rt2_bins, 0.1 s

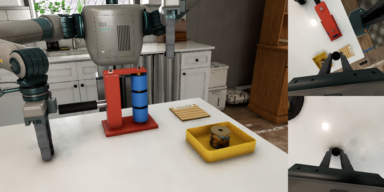R 688 -266 17, 0 0 -100, -100 -4 0, 32. L 585 133 259, 0 0 -100, -97 25 0, 32. Base. Camera 1287 -101 388, -92 19 -35, 21 98 -2

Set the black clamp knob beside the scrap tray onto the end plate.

0 128 128 128 128 128 128 210 123 111 127 128 127 126 253 128 128 128
